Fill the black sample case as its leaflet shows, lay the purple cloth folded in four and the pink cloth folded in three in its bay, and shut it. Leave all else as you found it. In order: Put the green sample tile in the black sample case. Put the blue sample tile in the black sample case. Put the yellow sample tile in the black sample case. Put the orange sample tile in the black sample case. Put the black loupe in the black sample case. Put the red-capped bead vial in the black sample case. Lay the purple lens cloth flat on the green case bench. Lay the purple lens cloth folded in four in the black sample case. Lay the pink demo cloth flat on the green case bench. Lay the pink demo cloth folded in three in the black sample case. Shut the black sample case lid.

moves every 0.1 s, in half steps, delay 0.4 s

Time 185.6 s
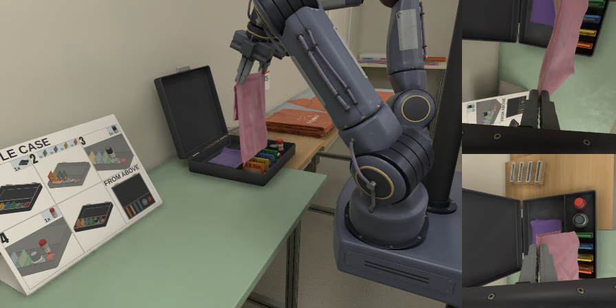C521 R526541546477586545582542461003e616482509 L505541500462591518582542461003e526493409

R482508562506500510500 L482508564506500510500e500530555
R482514555504500509500 L481512557506500510500e499532551
R485518552504500509500 L485520550506500510500
R488528534 L488528534
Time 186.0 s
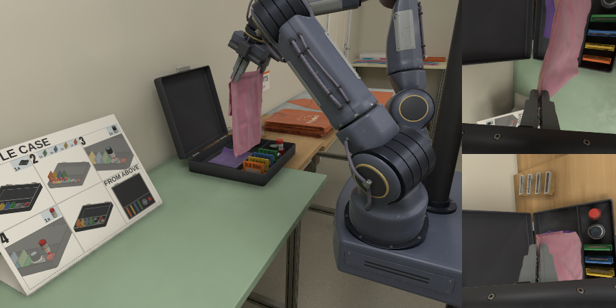C521 R525543560473583549576550459003e616482510 L501542515456587522576549459003e526497422

R494538519503500503500 L493538521503500503500
R496546507 L494546507
R498550502502500502500 L496550501
R494550501 L494550501
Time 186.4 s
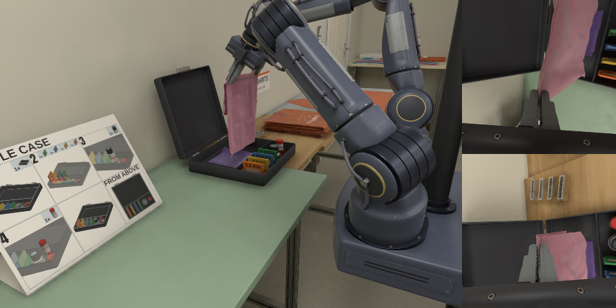C521 R521547573468580551573555460003e612484513 L498547528451583525573555460003e526503434

R489548504 L489550504502502502500
R477548509502500502500 L477548509
R468550514 L468548516502500502500
R461546518503500505500 L461548518503500505500
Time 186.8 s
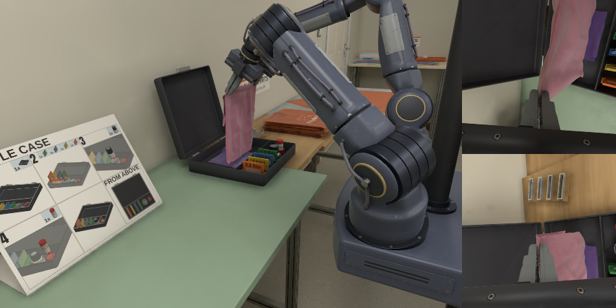C521 R520557575467579552572557461003e608485515 L496557530450583526573556461003e525506436

R461546520503500505500e452528522 L459546520503500505500
R459546518503500505500 L459546520503500505500
R459546520503500505500 L459546520503500505500
R459546520503500505500 L459546520503500505500
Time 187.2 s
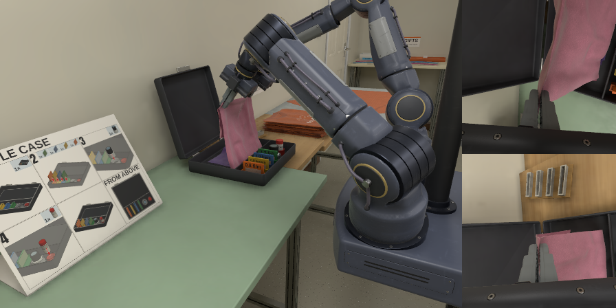C521 R514569578466578553572558461003e600488518 L490568533449581527572558461003e523511439

R459546520503500505500 L457548519e487550524
R461546518 L461546518502500502500e487552524
R466544515502500502500 L466544515502500502500
R482540508500500500500 L482540508500500500500
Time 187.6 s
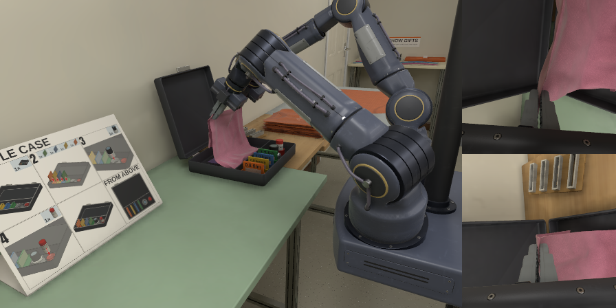C521 R504579583463576554570561462003e589495521 L481579539446579528570561462003e520518444

R503532497497498495500 L500532498499500496500
R529524482494498489500 L526524483494500489500
R547520471491500484500 L547520471491500484500
R552526470490500479500 L552528468490500479500
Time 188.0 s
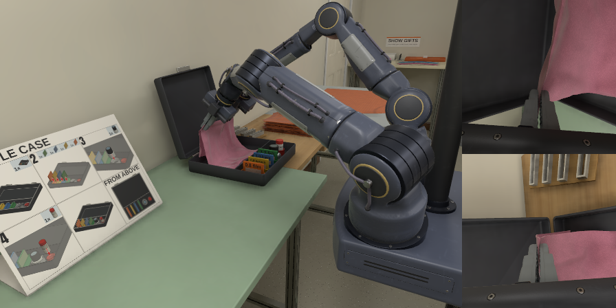C521 R496590588462575555569562462003e578503524 L473590543445578529569562463003e518529449

R549538472489500477500 L549540472489500477500
R545548473487500477500 L544550475487502477500
R542550476487500477500 L542550476487500477500
R535548479488500479500 L536548477490500479500
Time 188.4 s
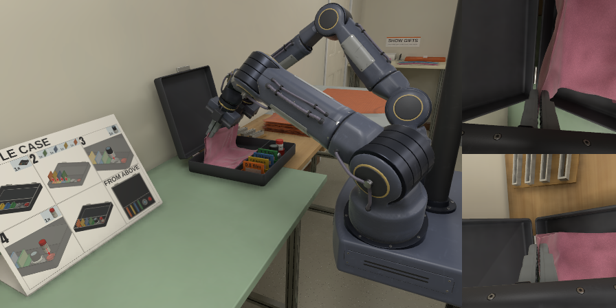C521 R503596584469581551574554460003e578504526 L479596539452584525574554460003e517530449

R531546480490500481500 L533548481492500482500e489532504
R528546484491500484500 L526548483491500484500e490540508
R524546485493502484500 L521546486491500484500
R519540488493500486500 L519540488493500486500
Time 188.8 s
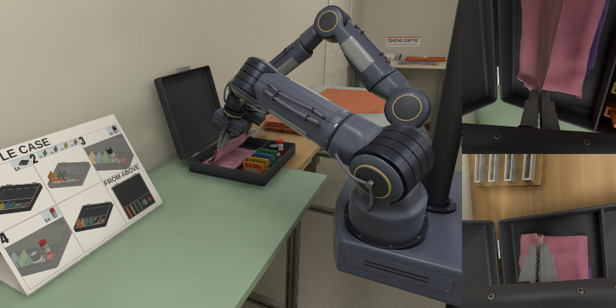C521 R512607579484589542582536456003e579505528 L489606534468593516582536456003e515533448

R515532489494500489523 L517532489494500489523
R510516494 L510516492
L503504495498500498500
R503498497500500500500
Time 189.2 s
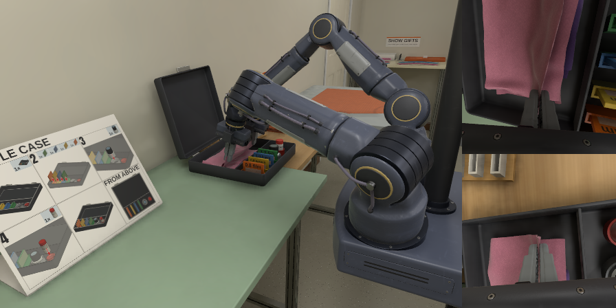C521 R518618576496593537586522454003e576511530 L494617531480597510586523454003e513539449

hold
R500498498
hold
hold
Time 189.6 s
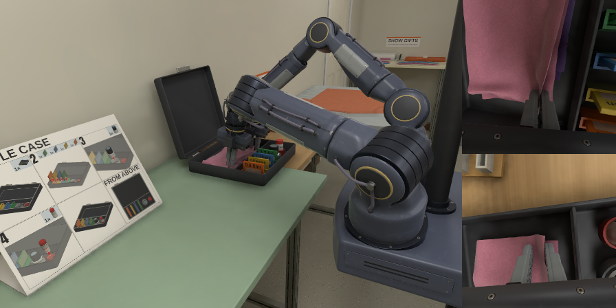C521 R519621575499594535586518453024e574513531 L495621530484598508587518453006e513542450

R503496497 L503496497
R510484492e512492503 L512484492
R517466487 L519468488
R517440489 L517442489
R510422492 L510422492
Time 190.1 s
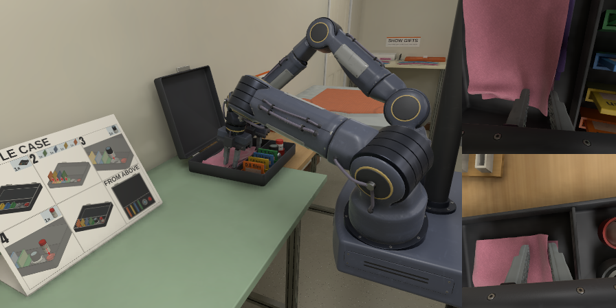C521 R519621575499594535586518453026e574513531 L495621530484598508587518453026e513542450

R505418495 L507418495
R505422497 L505424495
R505440497 L503442495
R503460497 L503460497
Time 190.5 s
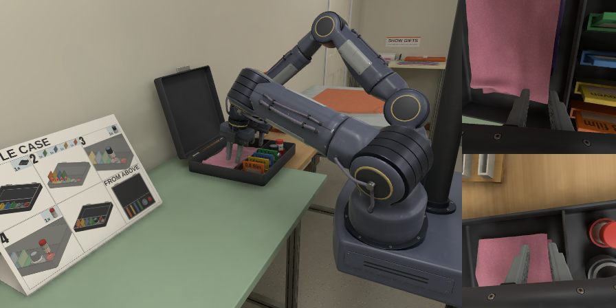C521 R522614574499594535586518453026e578508530 L498614529484598508587518453026e513537448

R501480496 L503478497
hold
hold
L500500498
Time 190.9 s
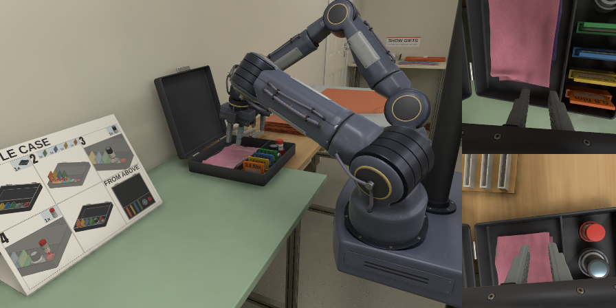C521 R523598573499594535586518453026e585501527 L499598529484598508587518453026e515529446

hold
hold
R499498496 L499498496
R499498494 L499498494
hold
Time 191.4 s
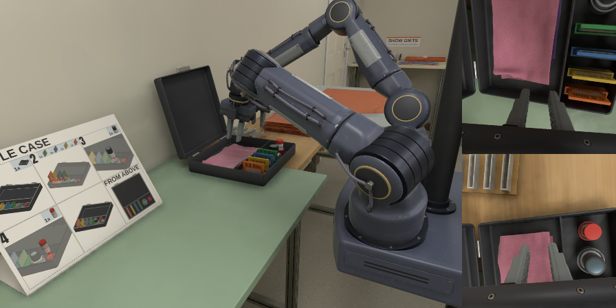C521 R523596573499594535586518453026e586500527 L499596529484598508587518453026e516528446

hold
hold
R498486498504492501500 L495486476e486492481
R495472497508484500500 L489472455e476478458
R492458492514476501500 L484456431e473462437
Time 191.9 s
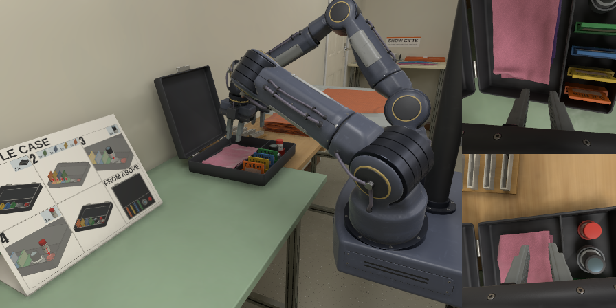C521 R523596573499594535586518453026e586500527 L499596528484598508587518453026e515528446

R490452492516472501500 L485452419500498500503
R489448494516470500500 L486458413500490498500
R487448495518468500500 L490470414501478496508
R487448495518468502500 L496482415499470494500
